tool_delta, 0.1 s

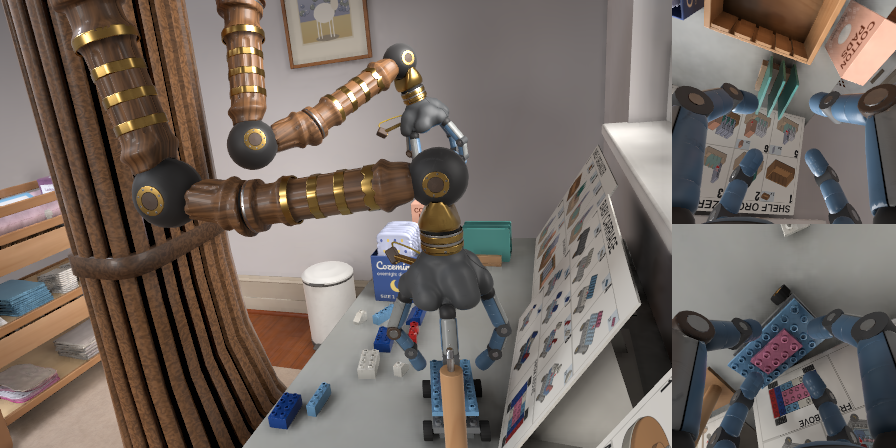R 119 433 657, 0 100 1, 99 0 -16, 72, tips 0 -45 179, 47 0 179, 0 46 179, -48 0 179. L 244 260 1255, 31 95 2, -66 20 73, 80, tips 0 50 179, 50 0 179, 0 -50 179, -50 0 179. Camera 526, -4 29 96, 99 13 0

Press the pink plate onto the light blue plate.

R502480489492498502504t500498500i501500500m500502500r499500500 L499499500500500500501t500500500i500500500m500500500r500500500
